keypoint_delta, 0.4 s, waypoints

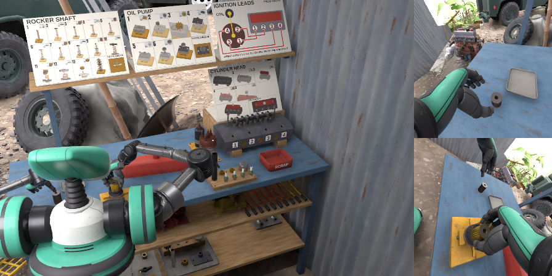R -413 1077 1416, 1 100 0, -98 1 20, 47, tips 17 16 124, 21 78 125, 3 78 125, -12 70 121, -28 73 109. L -705 1078 1392, 21 89 41, 89 0 -46, 63, tips 15 -8 125, 21 -86 126, 4 -85 125, -13 -86 122, -27 -87 110. Base. Camera 1186, 0 51 86, 100 0 0

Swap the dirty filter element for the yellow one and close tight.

R498501501469501471531501524t503537489i499478495m501484496r500496499l500500500 L500500500504500499496499504t500500500i500500500m500500500r500500500l499496499 B500500500
